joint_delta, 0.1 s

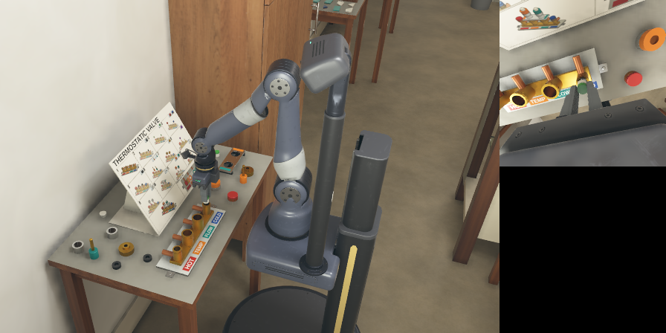R joints -7 14 117 0 49 7, 349 34 94, 0 0 -100, -1 -100 0, 18. Torso joints 485. Base. Camera -205 1280 1218, 25 -77 -59, -95 -32 3

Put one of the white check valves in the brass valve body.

R499505504500491501491 B500500500
